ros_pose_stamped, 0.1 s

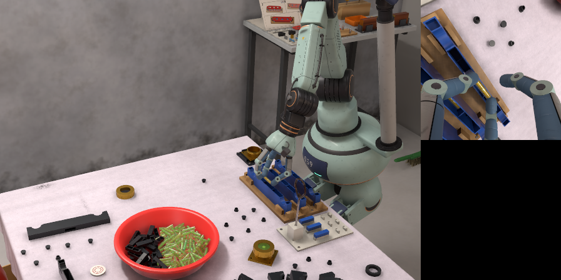R 422 246 81, 43 -2 -90, 43 -88 22, 38, tips 0 -29 147, 20 12 145, -25 15 147. Base. Camera 1342 1534 1068, -43 -76 -48, -87 48 1
pose: {position: {x: 0.4216, y: 0.2455, z: 0.0813}, orientation: {x: 0.946, y: 0.239, z: 0.210, w: 0.061}}
gripper: {position: 0.0376}
thumb: {thumb_x: 0.0000, thumb_y: -0.0286, thumb_z: 0.1470}
index: {index_x: 0.0199, index_y: 0.0116, index_z: 0.1452}
middle: {middle_x: -0.0246, middle_y: 0.0149, middle_z: 0.1472}
base: {forward: 0.0000, left: 0.0000, turn_left: 0.000}

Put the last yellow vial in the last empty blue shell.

pose: {position: {x: 0.4211, y: 0.2457, z: 0.0798}, orientation: {x: 0.947, y: 0.235, z: 0.210, w: 0.062}}
gripper: {position: 0.0225}
thumb: {thumb_x: 0.0000, thumb_y: -0.0250, thumb_z: 0.1460}
index: {index_x: 0.0203, index_y: 0.0116, index_z: 0.1457}
middle: {middle_x: -0.0199, middle_y: 0.0099, middle_z: 0.1452}
base: {forward: 0.0000, left: -0.0001, turn_left: 0.000}
